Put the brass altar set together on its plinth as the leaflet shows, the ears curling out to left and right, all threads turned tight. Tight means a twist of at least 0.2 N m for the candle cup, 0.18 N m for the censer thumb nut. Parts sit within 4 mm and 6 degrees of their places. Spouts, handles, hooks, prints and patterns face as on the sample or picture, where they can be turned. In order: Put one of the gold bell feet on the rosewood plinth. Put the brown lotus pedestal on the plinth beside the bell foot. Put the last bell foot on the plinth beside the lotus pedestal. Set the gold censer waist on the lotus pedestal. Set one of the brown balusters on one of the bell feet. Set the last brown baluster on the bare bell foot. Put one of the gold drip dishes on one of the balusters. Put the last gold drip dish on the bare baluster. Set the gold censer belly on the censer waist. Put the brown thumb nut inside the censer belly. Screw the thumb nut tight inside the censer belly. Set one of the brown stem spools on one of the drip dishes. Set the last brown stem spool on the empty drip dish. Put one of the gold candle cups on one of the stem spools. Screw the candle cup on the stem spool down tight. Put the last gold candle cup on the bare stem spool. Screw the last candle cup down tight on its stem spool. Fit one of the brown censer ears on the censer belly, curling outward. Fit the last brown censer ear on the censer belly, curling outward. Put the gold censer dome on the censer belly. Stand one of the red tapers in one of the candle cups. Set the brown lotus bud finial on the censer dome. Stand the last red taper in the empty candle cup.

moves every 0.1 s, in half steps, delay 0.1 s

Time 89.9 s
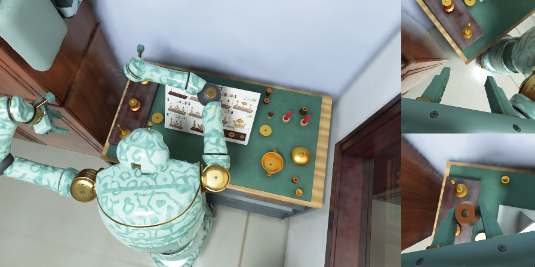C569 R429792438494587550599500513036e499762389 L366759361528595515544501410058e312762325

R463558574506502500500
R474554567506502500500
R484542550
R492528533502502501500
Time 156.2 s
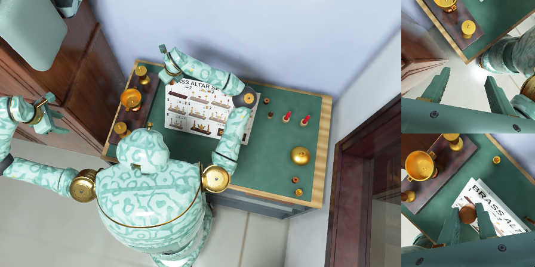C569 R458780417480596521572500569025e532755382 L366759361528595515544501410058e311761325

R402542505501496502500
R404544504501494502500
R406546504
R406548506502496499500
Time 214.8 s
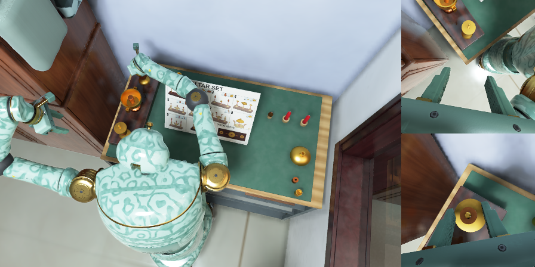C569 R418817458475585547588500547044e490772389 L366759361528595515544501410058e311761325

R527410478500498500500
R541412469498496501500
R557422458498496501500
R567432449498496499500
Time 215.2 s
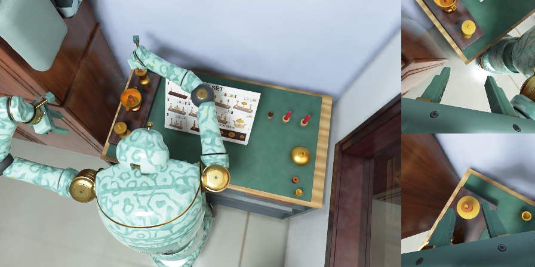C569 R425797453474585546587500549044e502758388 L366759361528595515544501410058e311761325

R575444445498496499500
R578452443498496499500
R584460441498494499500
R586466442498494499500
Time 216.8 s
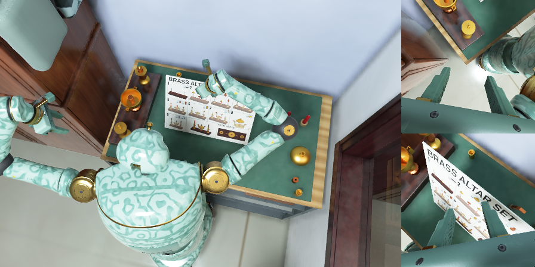C569 R500783405470588537578500562044e575763345 L366759361528595515544501410058e311761325

R587532444495494497500
R587536444495494497500
R586538442497494497500
R586540441497494497500
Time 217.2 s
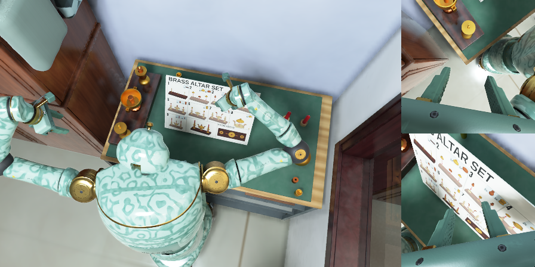C569 R519790393470589535575500566044e583775326 L366759361528595515544501410058e311761325

R586542441497494497500
R584544441497496497500e501556407
R582544442495496497500e491556411
R580544442495496497500e488550412
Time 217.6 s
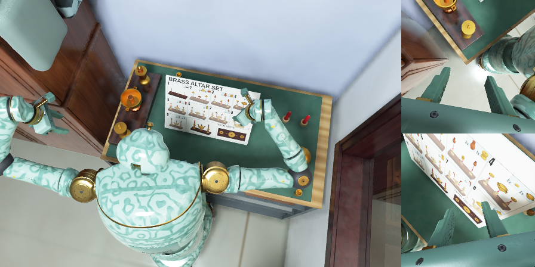C569 R535798382470589533573500569044e584784310 L366759360528595515544501410058e311761325

R579546438497496497500e479538410
R579548436497496497500e474528410
R579550438497496497500e470520417
R577550439497494497500e468512424
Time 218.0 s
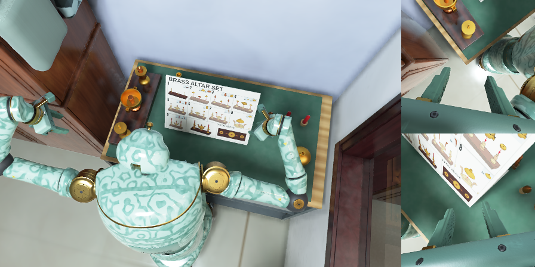C569 R554809368470590530570500571044e578794286 L366759360528595515544501410058e311761325

R577550437495494495500e468504426
R576550433e466496434
R576550433497496497500e466496439
R574550435497496497500e468496448
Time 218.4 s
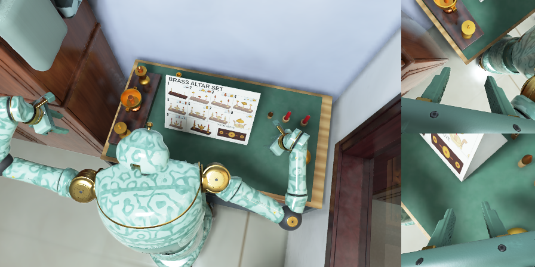C569 R570820354470592527568500574044e571795271 L366759360528595515544501410058e311761325

R572550436497496495500e472492458
R571552432497496495500
R569552431497496497500
R565552433497496497500
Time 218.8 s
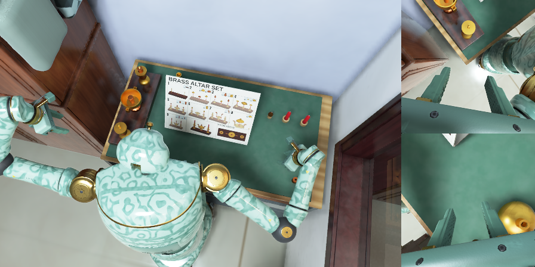C569 R584830342472592525565499576044e566793265 L366759360528595515544501410058e311761325

R558550437497496497500e488496485
R551544443497496497500e491500490
R538532457e497500497
R524522473497498497500
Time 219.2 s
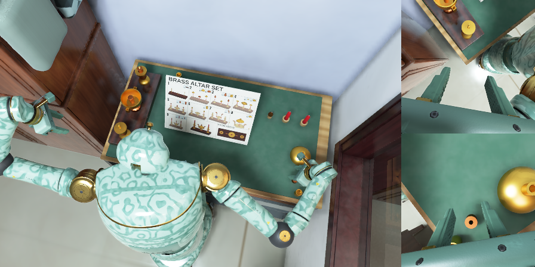C569 R598842327472593523563500578044e564792261 L366759360528595515544501410058e311761325

R511510487
hold
R502500499
hold
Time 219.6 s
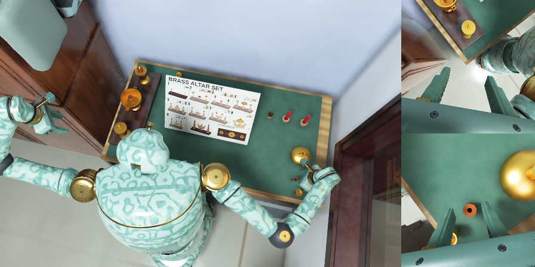C569 R600844325473594522562500578044e563792261 L366759360528595515544501410058e311761325

R500502500
R498514501
R498530501
R500540500
R502542499
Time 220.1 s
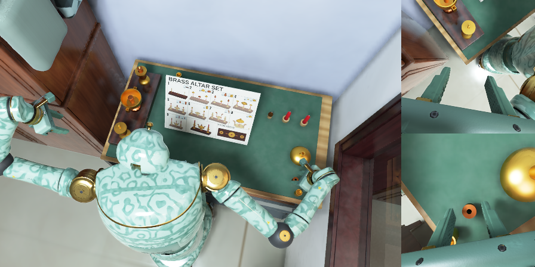C569 R600847325473594522562500578044e563793261 L366759360528595515544501410058e311761325

R500534500e497524503
R500522500
R499512498
R499504498
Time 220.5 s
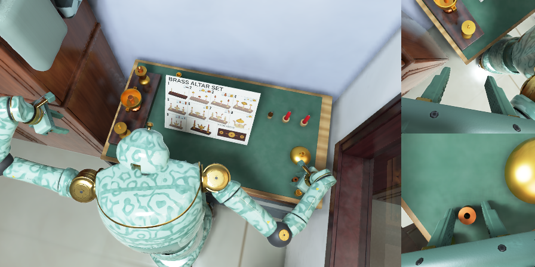C569 R600855325473594522562500578044e563798262 L366759360528595515544501410058e311761325

hold
hold
R500498500501500502460
R500498500501500502460
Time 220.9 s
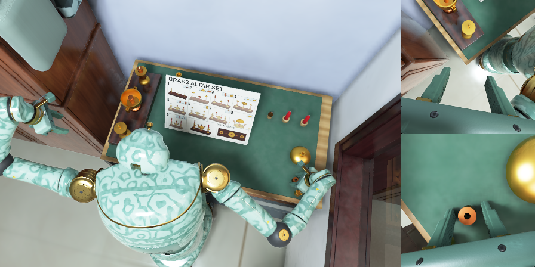C569 R600855325473594522562500578044e563798262 L366759360528595515544501410058e311761325

R500500500500500500460
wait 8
R500502500
hold
hold
R500488500
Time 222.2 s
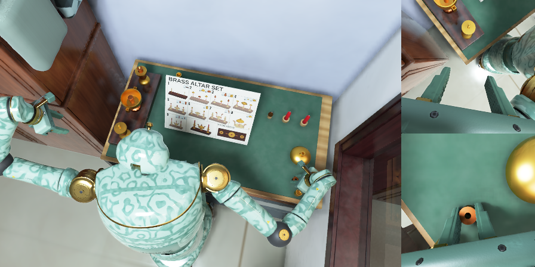C569 R600855325473594522562500578023e563797262 L366759360528595515544501410058e311761325

R496470501
R485452512
R472442528502498499500e504484501
R457442548500494500500e508490506
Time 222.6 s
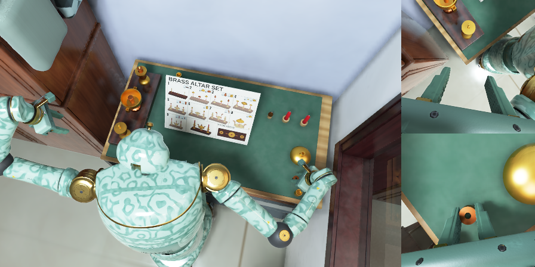C569 R598849326473594522562500578023e563794261 L366759360528595515544501410058e311761325

R442446563500492500500e515498517
R433452569500492500500
R429458570501492502500
R427460570501490502500
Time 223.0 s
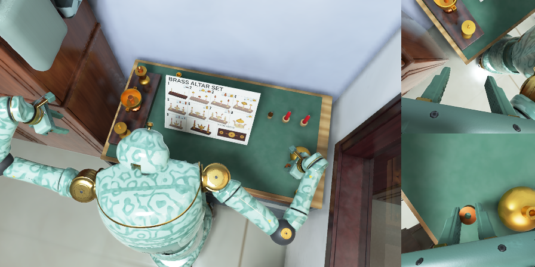C569 R587838339473594520558499581023e566793264 L366759360528595515544501410058e311761325

R427462570502490501500e531506548
R425462569500492500500e532510554
R424462567500492500500e534506559
R422464566501492502500e533500564
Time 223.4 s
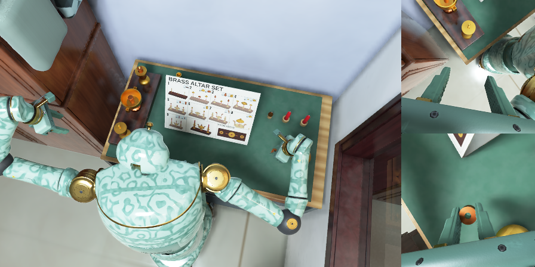C569 R571829354472594518553500585023e573793274 L366759360528595515544501410058e311761325

R420466564501492502500e534494574
R417466561500494500500e531490579
R416464559502494499500e526484584
R413466556502492501500e523476587
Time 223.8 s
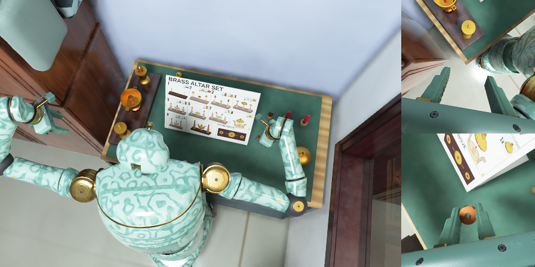C569 R551821369471595516548500588023e582791295 L366759361528595515544501410058e311761325

R411468554501494502500e518468592
R408470551501494502500
R407470547
R403472542500496500500
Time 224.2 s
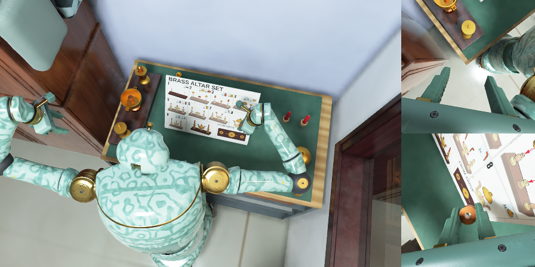C569 R531814380471595514543500590023e584782316 L366759361528595515544501410058e311761325

R400474538500496500500
R399478534502496501500
R398480529
R394482523e460452591
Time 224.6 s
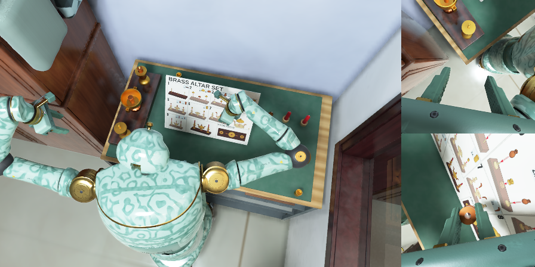C569 R510809388471595513541500591023e579771338 L366759361528595515544501410058e311761325

R393484519e451452591
R392486516e443456589
R391488510e437460584
R392490505501502502500
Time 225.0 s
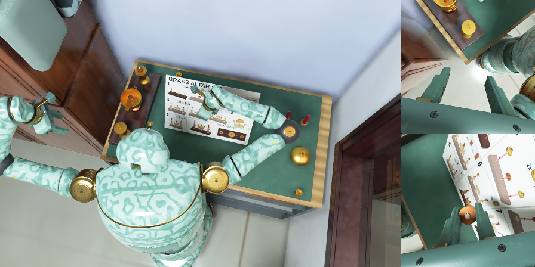C569 R489807391471595514541499591023e571763353 L366759361528595515544501410058e311761325

R391492501501504502500
R390496498501506504500
R389496496501506504500
R391498493501506504500
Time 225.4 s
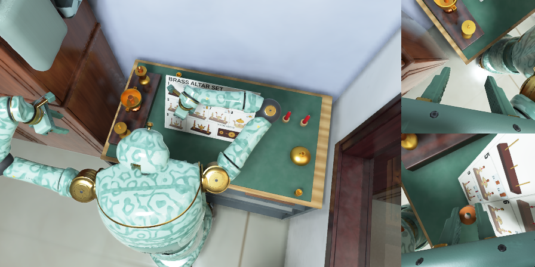C569 R463805391471595515544500590023e548755374 L366759361528595515544501410058e311761325

R390500491501506502500
R392500491501508502500e395480540
R392500489501510504500
R391502487503510503500
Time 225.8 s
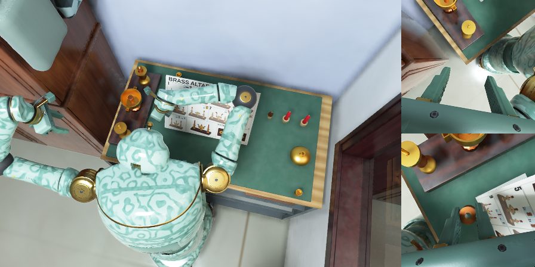C569 R442806389472595515548500588023e531752381 L366759361528595515544501410058e311761325

R391504485503510503500
R391506485501512502500
R395506484501512502500
R403506486501512504500
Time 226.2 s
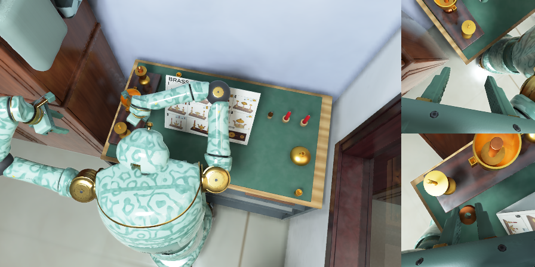C569 R416807385473594518556500583023e500750385 L366759361528595515544501410058e311761325

R414506487501512504500
R435506490501510502500
R457504495502506501500
R479500499
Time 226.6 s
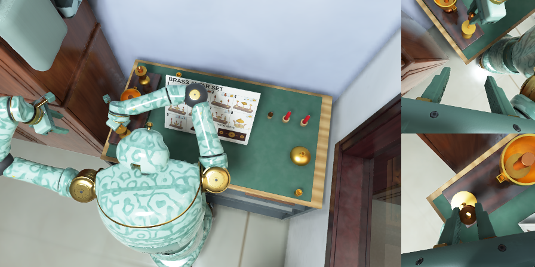C569 R401809382473594520561500579023e487751383 L366759361528595515544501410058e311761325

hold
hold
hold
R500508500
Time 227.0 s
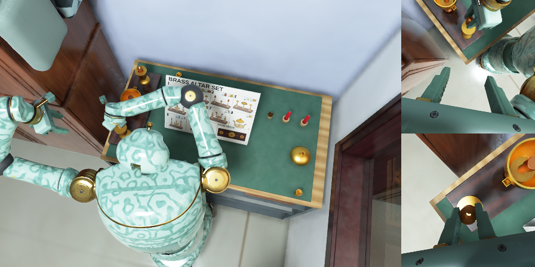C569 R398809382473594522562500578023e485751382 L366759361528595515544501410058e311761325

R499516498
R499518498
R500516500
R500518500
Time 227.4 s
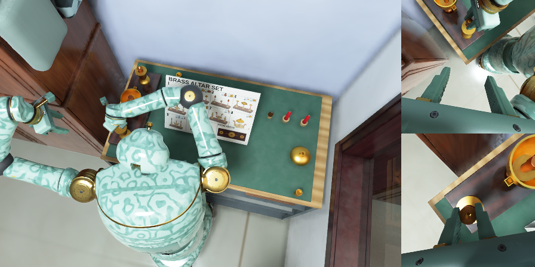C569 R398813382473594521562500578023e484753383 L366759360528595515544501410058e311761325

R500526500
R500532500
R501530502
R501522502500500500500
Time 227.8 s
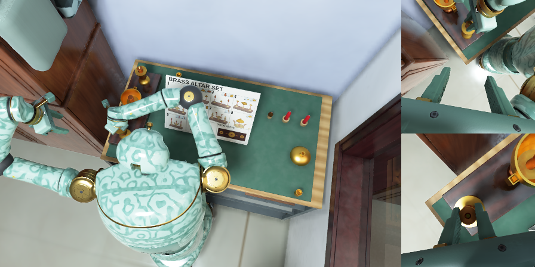C569 R398818382473594521562500578023e484756384 L366759360528595515544501410058e311761325

R501516502
hold
hold
R501500502500502500521
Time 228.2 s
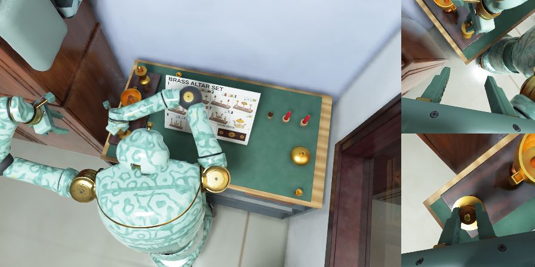C569 R398821382473594521562500578023e484758384 L366759360528595515544501410058e311761325

hold
hold
hold
hold
hold
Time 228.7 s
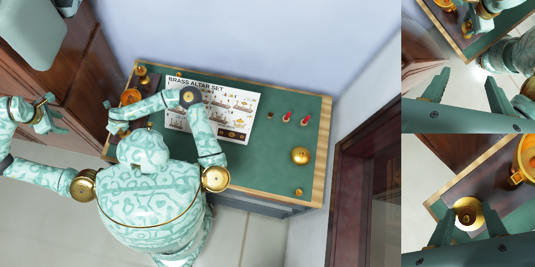C569 R398821383473594521563500578044e484758384 L366759361528595515544501410058e311761325

R501500498
hold
hold
R500482500500500500503
R504466499500498500500
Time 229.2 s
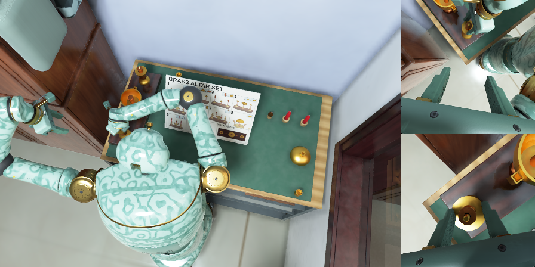C569 R398821382473594521563500578044e484758384 L366759361528595515544501410058e311761325

R522454496500496500500
R544450495500492500500
R569448496500490500500
R588450498499488498500
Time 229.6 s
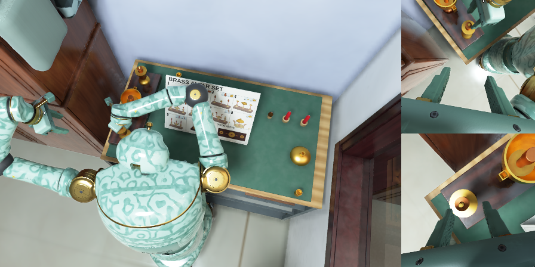C569 R405811382472594520559500581047e489753384 L366759361528595515544501410058e311761325

R599458499499486498500
R602466502499486498500
R603474508499486498500
R606480512499486498500
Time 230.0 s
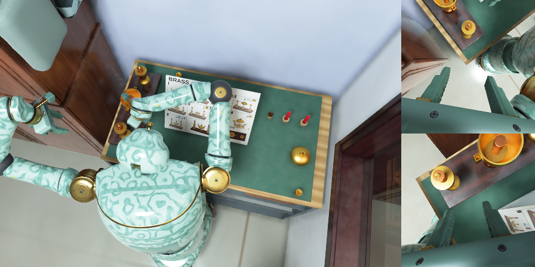C569 R426802382471594518551500586047e511748384 L366759361528595515544501410058e311761325

R607486514500488500500
R607490514500490500500
R607496514499490498500
R607500514499490498500
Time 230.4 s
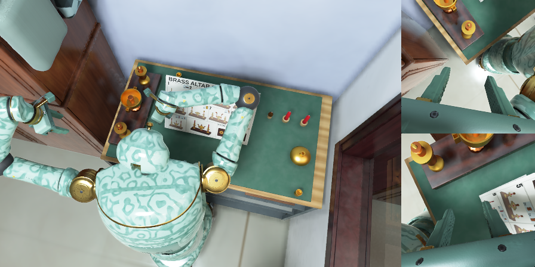C569 R449799386468594515543500590047e536751379 L366759361528595515544501410058e311761325

R608504511500490500500
R610506509498492501500
R609508507500492500500
R608512503500494500500e576532420
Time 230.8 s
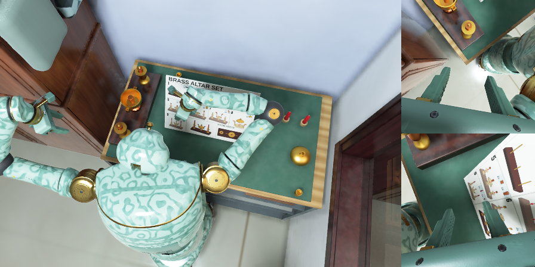C569 R472800388467593513537500593047e558757366 L366759361528595515544501410058e311761325

R607514499500494500500e569534416
R608516495500494500500e562542414
R607518489e555546409
R605520483500498500500e544546408
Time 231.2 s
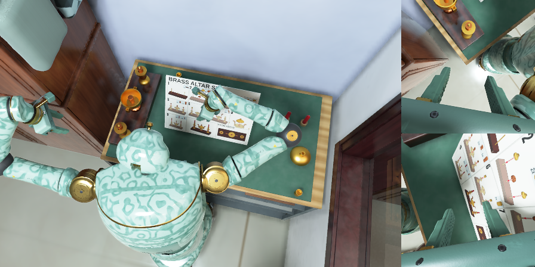C569 R498804387465593512533500595047e577768343 L366759361528595515544501410058e311761325

R604524479500498500500
R603526473500498500500
R601528468
R600528464
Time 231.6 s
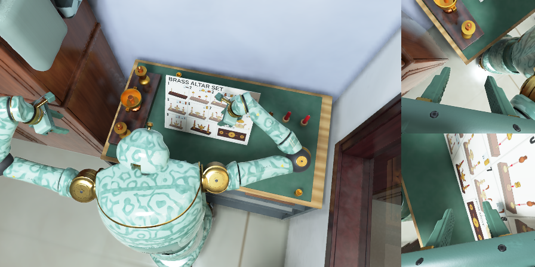C569 R517808383464592512531500595047e583776327 L366759361528595515544501410058e311761325

R597530458e500548405
R596530455e495546408
R593532451500502500500e489538408
R591532445e483528409
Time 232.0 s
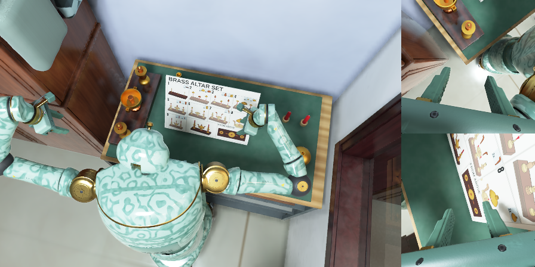C569 R540815373463592513532499595047e583789300 L366759361528595515544501410058e311761325

R588532442498502499500e478520415
R588532440497504497500e475512420
R585532437499506496500e470504425
R584532433e469500428
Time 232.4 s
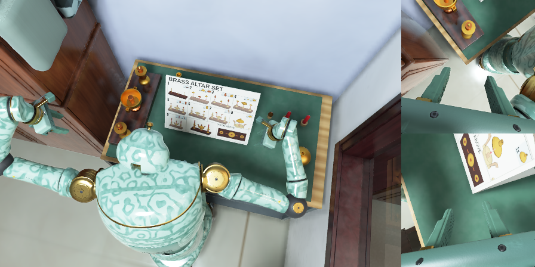C569 R559822360464592514534499594047e577792282 L366759360528595515544501410058e311762325

R581530431497504497500e471490435
R581530429497506497500e470486442
R578532426497506497500e470488448
R575530425497506497500e469488452
